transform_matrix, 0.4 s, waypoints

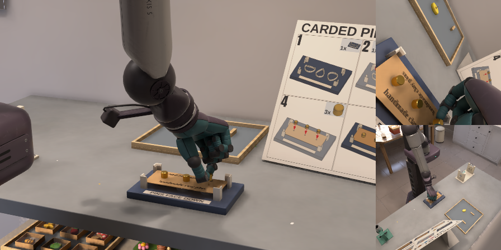R 433 -231 34, 2 -37 -93, 100 6 0, 1, tips 18 35 105, 18 57 108, 7 45 63, -10 43 56, -22 41 51. Base. Camera -420 -531 426, 88 36 -31, 37 -93 0
matrix: -0.054 0.998 0.021 0.433 0.927 0.057 -0.371 -0.231 -0.371 -0.001 -0.929 0.034; gripper: 0.001; thumb: 0.018 0.035 0.105; index: 0.018 0.057 0.108; middle: 0.007 0.045 0.063; ring: -0.010 0.043 0.056; little: -0.022 0.041 0.051
base: 0.000 0.000 0.000

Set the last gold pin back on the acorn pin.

matrix: -0.050 0.999 0.021 0.433 0.927 0.055 -0.371 -0.231 -0.371 0.001 -0.928 0.026; gripper: 0.000; thumb: 0.019 0.042 0.102; index: 0.020 0.050 0.104; little: -0.021 0.041 0.051
